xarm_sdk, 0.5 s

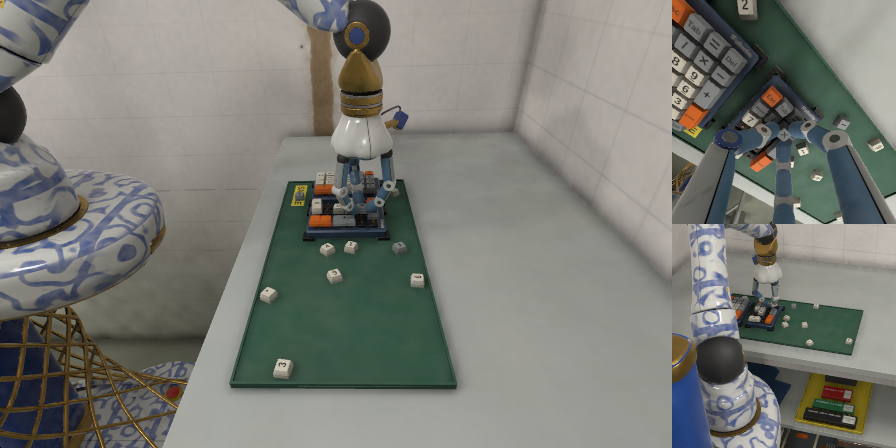R 570 59 56, 0 0 -100, 26 -97 0, 15, tips 0 -15 147, 13 8 147, -14 8 146. Base. Camera 554 -497 372, -4 84 -54, 100 3 -3
arm.set_servo_cartesian([570.4, 59.4, 55.9, 179.8, 0.1, 14.8])
arm.set_gripper_position(88)
arm.move_thumb(0.0, -14.8, 146.5)
arm.move_index(12.7, 7.9, 147.3)
arm.move_middle(-14.3, 7.6, 146.5)
base.move(0.0, 0.0, 0.0)

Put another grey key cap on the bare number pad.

arm.set_servo_cartesian([570.6, 59.5, 59.0, 179.8, 0.1, 14.8])
arm.set_gripper_position(115)
arm.move_thumb(0.0, -17.5, 146.9)
arm.move_index(15.3, 8.9, 147.6)
arm.move_middle(-17.1, 8.9, 146.9)
